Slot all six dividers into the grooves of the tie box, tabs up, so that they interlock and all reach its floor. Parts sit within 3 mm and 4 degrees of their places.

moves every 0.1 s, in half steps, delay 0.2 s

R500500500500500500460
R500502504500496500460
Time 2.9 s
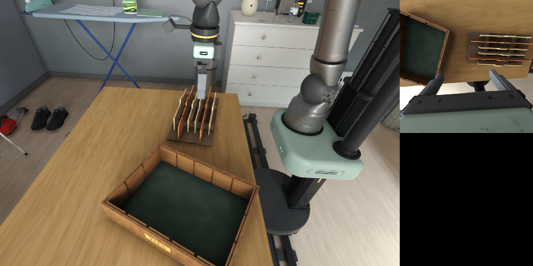C542 R506573385500600500504500600110e591494410

R498506510500488500460
R493514520500478500460
R491524532500468500460
R491530542500464500486
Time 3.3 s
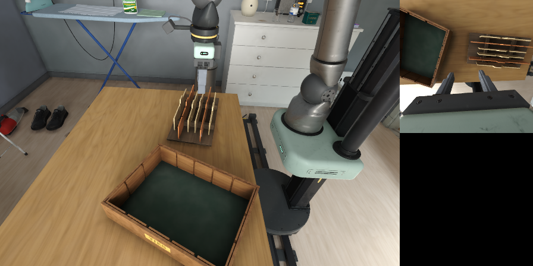C542 R505575387500600500495500600030e590494410

R490532544500462500500
R488532544500462500500
R486532544500462500500
R488534546500464500500
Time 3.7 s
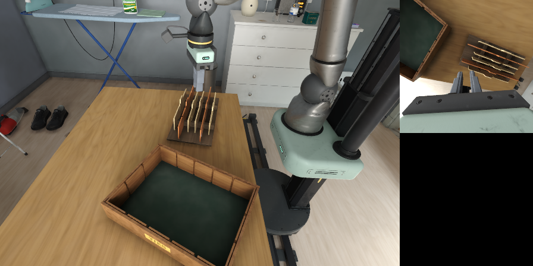C542 R503582396500600500467500594016e588495412

R488534546500464500500
R490532544500462502500
R490534544502462502500
R488534544502464500500
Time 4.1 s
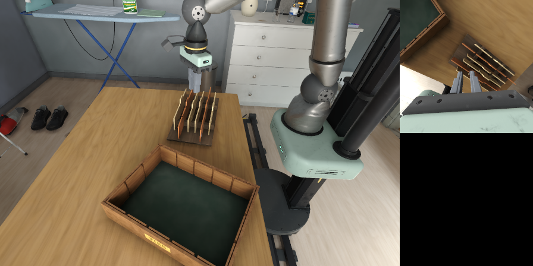C542 R501589406500600499441500581016e584496414

R486534544500464500500
R488532544500462500500
R490532544500462500500
R488534544500464500500
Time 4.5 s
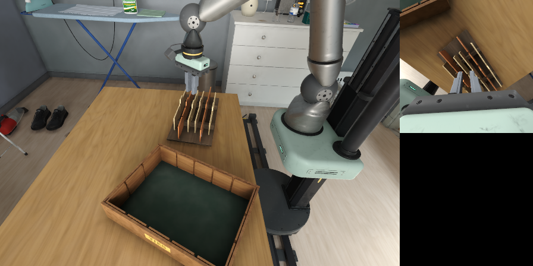C542 R498597416500600500421500561016e579498417

R488534544500464500500
R489532542500462500500
R491530542500462502500
R491522534500468502500
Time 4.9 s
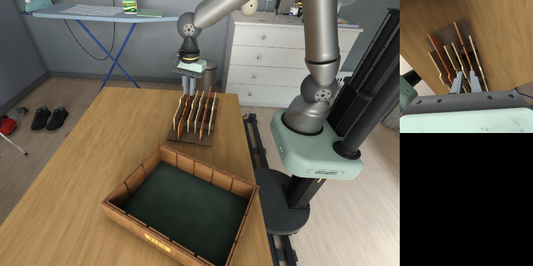C542 R496604425501600500407501536016e574500421

R495514524500476500500
R496508512502486500500
R498506504
R500504500
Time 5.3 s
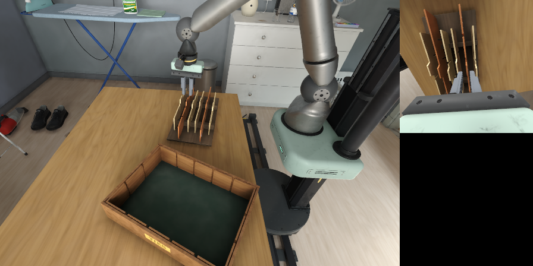C542 R495608431500600500402500518016e572501424

hold
hold
R500502500
R500520500
R500538500498498500500
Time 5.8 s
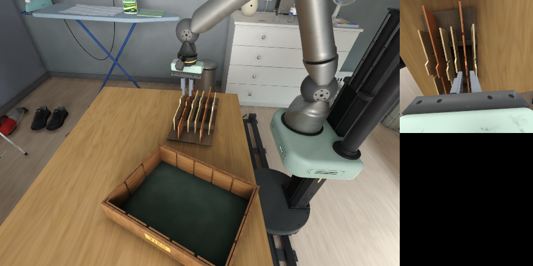C542 R495609431500600500402500518016e571502424

R500548500
R502548500
R500536498
R500522500
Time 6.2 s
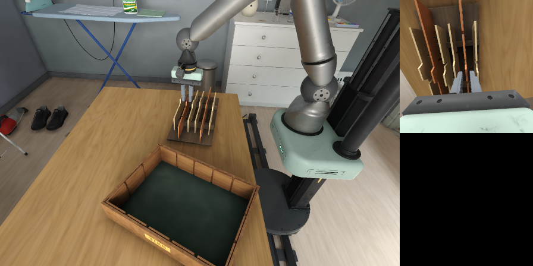C542 R495618431500600499401500517016e566504425

R500510500
hold
R500500500
R500500500500500500484
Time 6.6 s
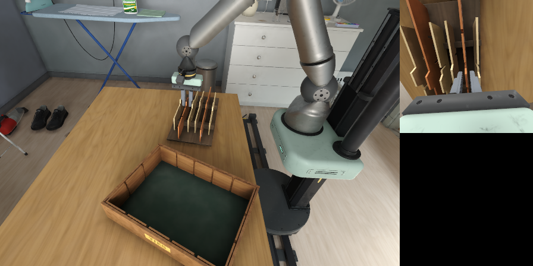C542 R495621431500600499401500517016e565505426

hold
hold
hold
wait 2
R500484500
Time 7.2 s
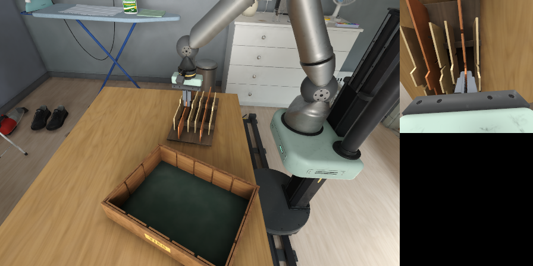C542 R495621431500600499401500517003e565505426

R500466500
R500440500
R500424500
R500418498
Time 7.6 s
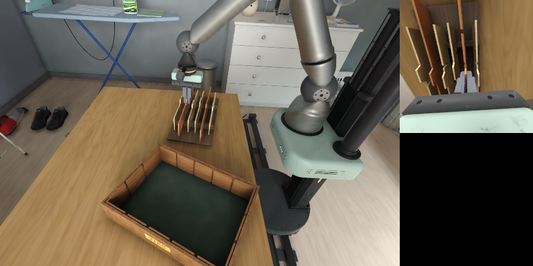C542 R495614431500600500401500517003e569503425

R500426492502498500500
R499450472502488500500
R498476448500480500500
R497492422500474498500
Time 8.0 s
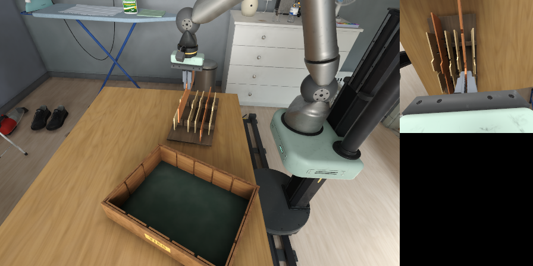C542 R495599428500600500401499513003e576499422

R497498400500470498500
R498500392500468500500
R498500394498468500500
R498500392498470500500
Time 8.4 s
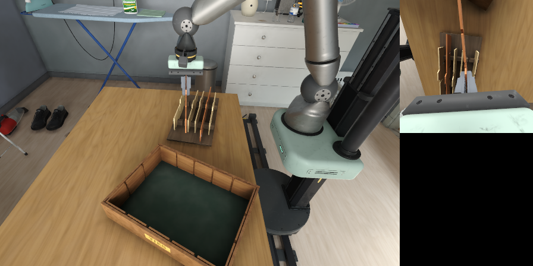C542 R494598408500600501400500491003e575500418

R498500392500470500500
R500500394500468500500
R498500394498468502500
R498500392498470502500
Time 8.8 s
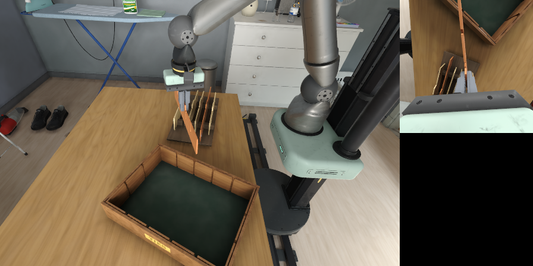C542 R493597384500600500405501467003e571501412

R498500392500470500500
R498500394500468500500
R496500392500468500500
R498500392500470500500
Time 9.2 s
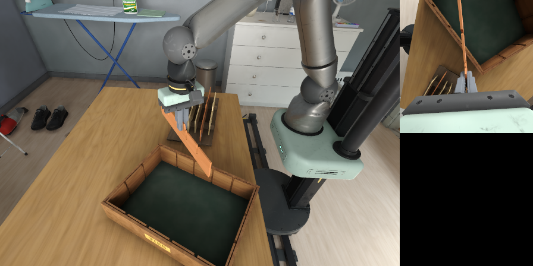C542 R492598360500600500416500446003e564506405

R498502392498470500500
R498500394498470500500
R498500394500468500500
R498504396500468502500
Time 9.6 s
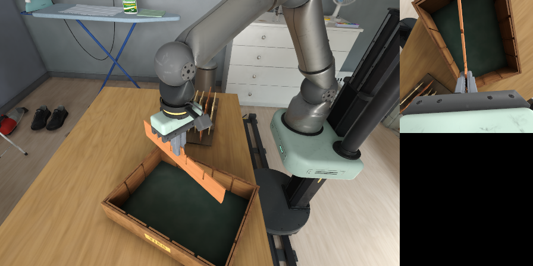C542 R492597336501600500431500428003e556513395

R499508404498470502500
R499510428498476500500
R498510456500484500500
R499510480500492500500
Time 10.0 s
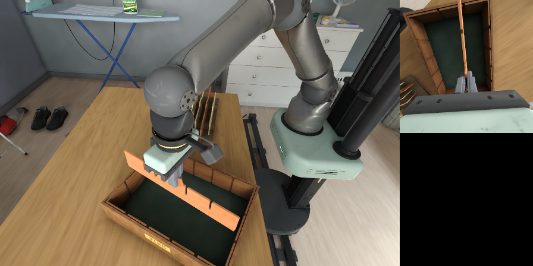C542 R491599316500600500449500414003e549523383

R500510494
R500508500
R500504502
R500502502
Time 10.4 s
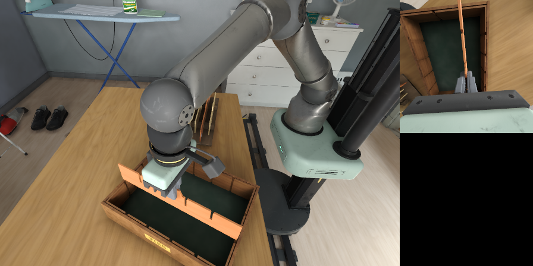C542 R491601314500600500452500412003e548525381

hold
hold
R500508500500498500500
R502514502
R502516502
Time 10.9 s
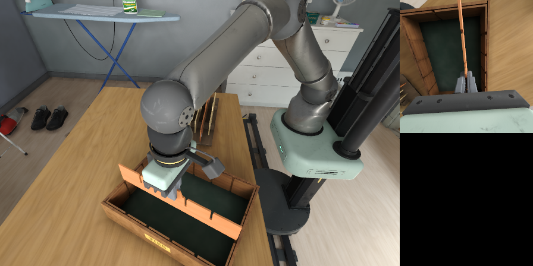C542 R491602314500600500452500412003e548525381

R500514500
R500516500
R500516500
R500522500
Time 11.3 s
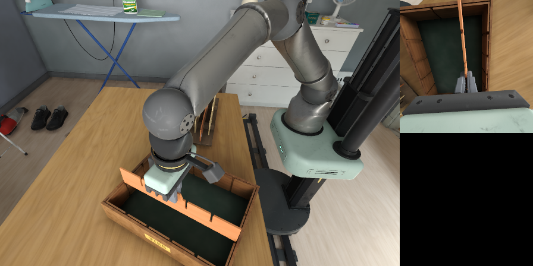C542 R491606314500600500453500412003e548526381

R500530500
R500540500
R500544500
R500544500
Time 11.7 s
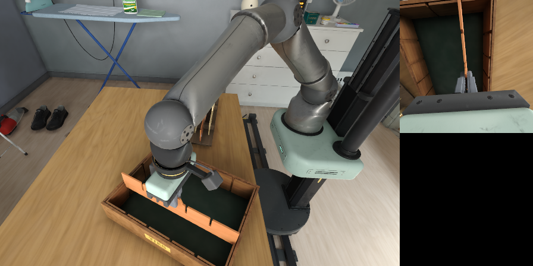C542 R491612314500600500453500412003e546528381

R500538500
R500530500
R500520500
R500508500
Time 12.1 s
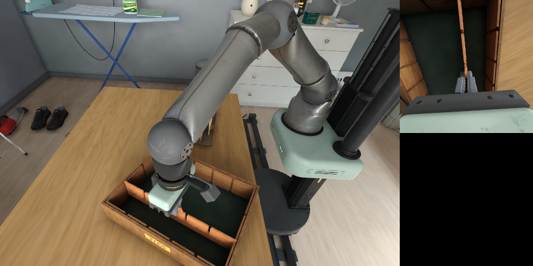C542 R491621314500600500453500412003e544530380

hold
hold
R500500500500500502513
hold
R500500500500500500500
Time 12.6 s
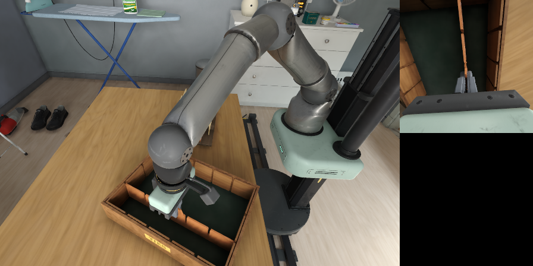C542 R491622314500600500453500412004e544531380

hold
hold
hold
R500484500
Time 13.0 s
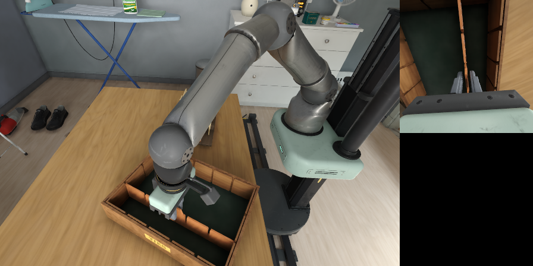C542 R491622314500600500453500412017e544531380

R500466500
R500444504500502500500
R500432512500504500500
R499444536500514500500
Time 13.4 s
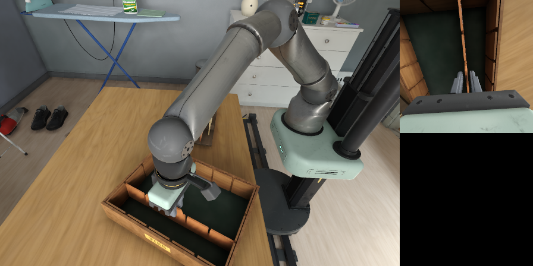C542 R491617314500600500452500412017e545529380

R498470562500522500500
R497490586500528498500
R496496602500530498500
R496500610502530500500
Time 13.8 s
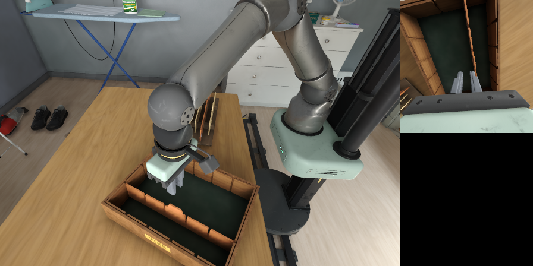C542 R491607327500600500439500420017e550520389

R498500610500530500500
R496500610500532500500
R496500610500532500500
R496500608500530500500
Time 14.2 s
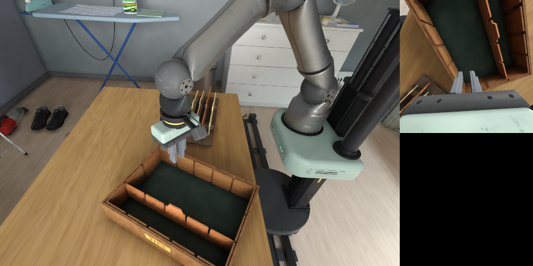C542 R490607351500600500422499437017e556511401

R496500608502530498500e527478533
R496500608502530498500
R496500608500530500500
R496498610500532500500
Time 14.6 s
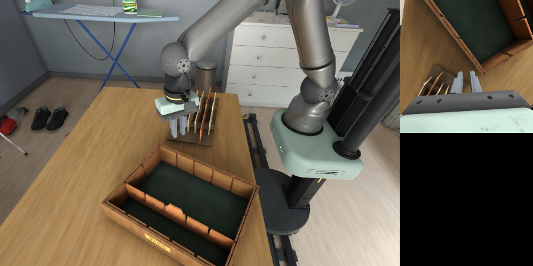C542 R490607375500600500410500457017e562506409

R496500610500532500500
R496500610500530500500
R496500610502530500500
R496500608502530500500
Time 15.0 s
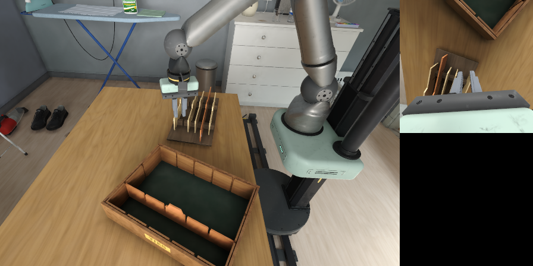C542 R489607400500600499402500480017e567504417

R496500608500530500500
R496502606500530498500
R497504598500530498500
R498506572500524500500
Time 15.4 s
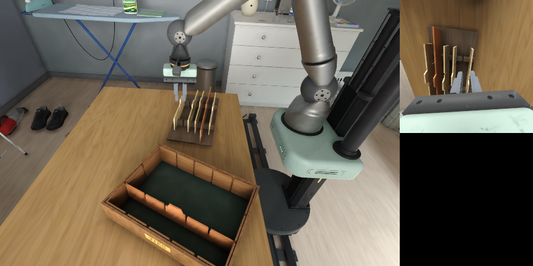C542 R489607424500600500400500503017e567503424

R498506546502518500500
R497506522
R498504508500502500500
R500502500
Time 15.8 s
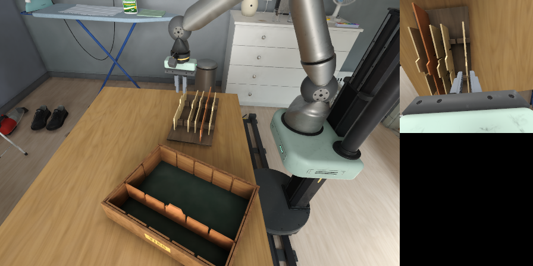C542 R488608435501600500401500517017e566504427

hold
hold
hold
R502520500
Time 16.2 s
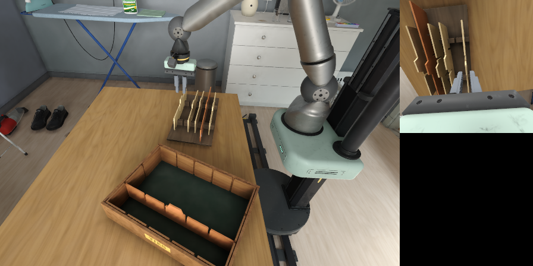C542 R488608435500600500401500517017e566505427

R502540500500500502500
R500548500
R500546500
R500538500
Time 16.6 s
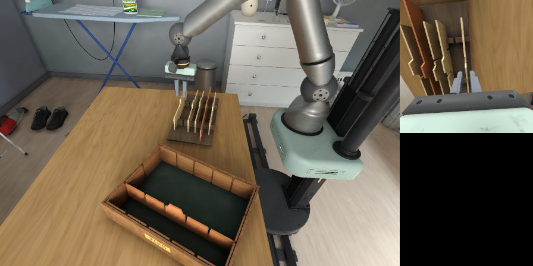C542 R489615435500600500401500517017e564506428

R500522500
R500510500
R500504500
hold
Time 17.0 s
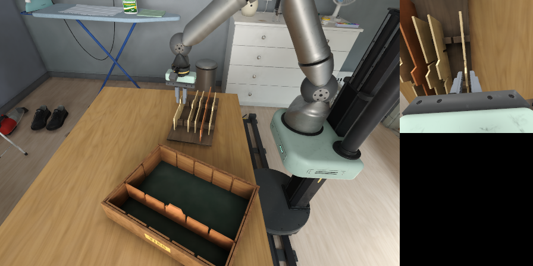C542 R489621435500600500401500517017e561508428

R500500500500500500484
hold
hold
hold
